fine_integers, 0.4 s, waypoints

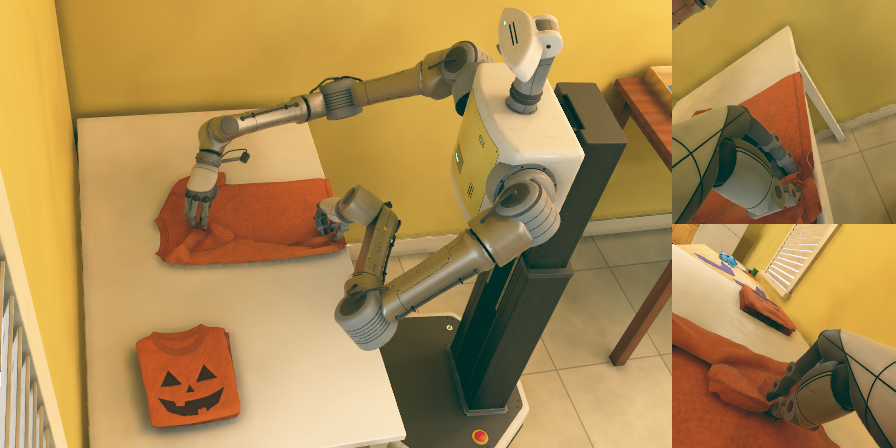R 712 -164 809, 12 36 -93, 30 87 38, 0, tips 18 46 135, 27 56 136, 3 51 135, -11 50 131. L 374 -131 799, -1 3 -100, -39 92 3, 10, tips 16 -37 135, 25 -62 136, 6 -63 136, -12 -62 132. Base. Camera 754 1275 2365, -18 -66 -72, -98 14 12
71184,-16374,80928,5006,29861,5877,0,1767,4551,13453,2724,5575,13623,251,5114,13474,-1146,4966,13097,37368,-13063,79937,6260,-30771,-483,966,1621,-3666,13470,2493,-6191,13621,634,-6313,13554,-1155,-6153,13184,0,0,0

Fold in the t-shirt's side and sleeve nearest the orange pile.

71186,-16377,80922,5011,29861,5881,0,2252,8258,11455,1859,3069,12355,551,4130,12928,-1136,5127,13160,37370,-13069,79900,6259,-30773,-478,0,1749,-4557,13399,2513,-5169,13473,636,-5429,13472,-1155,-5364,13162,-3,1,-1
